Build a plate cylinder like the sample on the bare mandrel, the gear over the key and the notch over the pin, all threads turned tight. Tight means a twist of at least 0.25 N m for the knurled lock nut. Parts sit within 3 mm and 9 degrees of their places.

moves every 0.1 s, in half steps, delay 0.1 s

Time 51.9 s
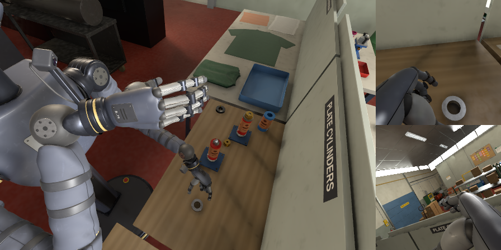C552 R496556319562518576576462447096t515488623i521606624m504606625r487607622l472604602e449616240 L518715311484584448404500529055t515501624i515405625m506457574r490460566l478461560e438675392

hold
hold
hold
L502500500
hold
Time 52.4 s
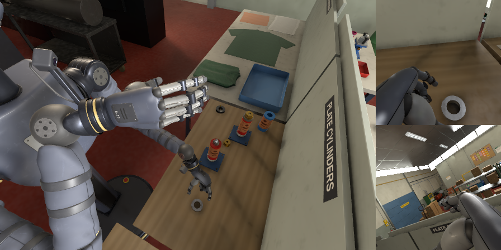C552 R496556319562518576576462447096t515488623i521606624m504606625r487607622l472604602e449616240 L518715311484584448404500529055t515501624i515405625m506457574r490460566l478461560e438675392

hold
hold
L498514490t500495500i500505500
L494530482
L491538476t500495500i500505500
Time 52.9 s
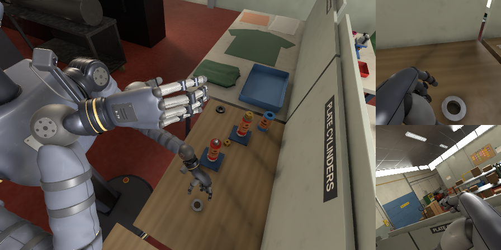C552 R496556319562518576576462447096t515488623i521606624m504606625r487607622l472604602e449616240 L518716310484584448404500529054t515500624i515406625m506457574r490460566l478461560e438675391

L491538474t500495500i500505500
L493536476t500495500i500505500
L493530480t500495500i500505500e506500492
L496518490t500495500i500505500
